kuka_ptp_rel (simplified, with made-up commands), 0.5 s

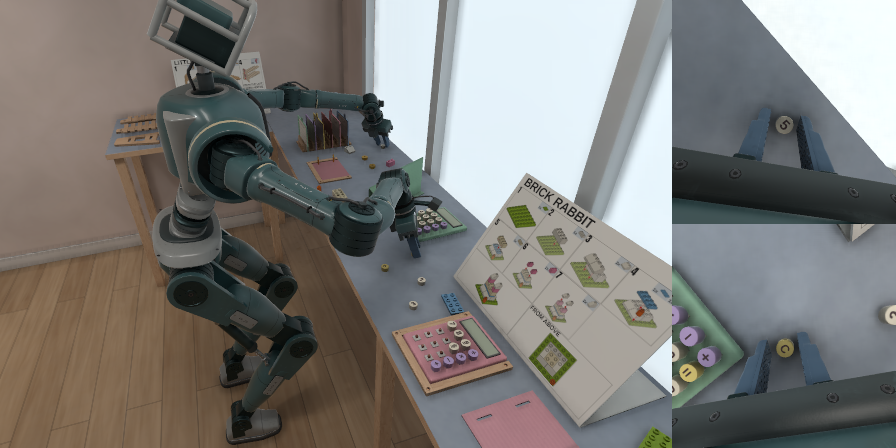R joints 75 56 -91 110 -121 77 84, 478 -267 21, 29 -12 -95, -41 -91 -1, 31. L joints 75 37 -83 47 -119 62 52, 675 424 22, 38 26 -89, 58 -81 1, 31. Torso joints 309. Base. Camera 13 -1092 715, 24 80 -55, 95 -31 -3

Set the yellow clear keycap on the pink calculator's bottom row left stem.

R: GRIP(13.0)
L: GRIP(13.0)
